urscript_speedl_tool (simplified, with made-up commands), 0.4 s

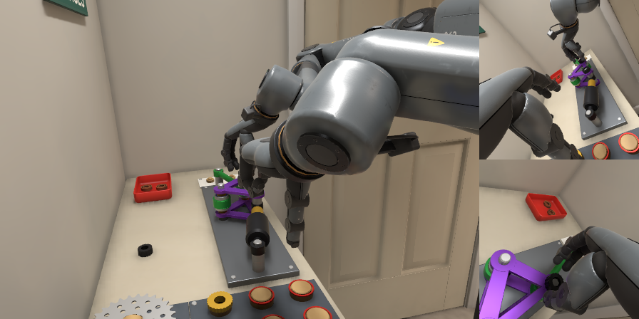R -9 282 798, 0 100 0, -69 -1 73, 43, tips 17 17 123, 26 76 124, 6 76 125, -13 40 66. L 34 212 441, -12 94 31, 35 33 -87, 96, tips 17 13 122, 29 -106 123, 6 -108 124, -13 -40 67. Base. Camera 395, -2 31 95, 100 5 0

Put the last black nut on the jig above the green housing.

right: speedl(in_tool([0.262, 0.015, -0.042, 0.00, 0.00, -1.00]), a=5)
right: rq_move(141)
right: set_thumb([0.000, 0.000, 0.000])
right: set_index([0.000, 0.000, 0.000])
right: set_middle([0.000, 0.000, 0.000])
right: set_ring([0.000, 0.000, 0.000])
left: speedl(in_tool([0.000, 0.000, 0.000, 0.00, 0.00, 0.00]), a=5)
left: rq_move(0)
left: set_thumb([0.000, 0.000, 0.000])
left: set_index([0.000, 0.000, 0.000])
left: set_middle([0.000, 0.000, 0.000])
left: set_ring([0.000, 0.000, 0.000])
set_base([0.000, 0.000, 0.000])
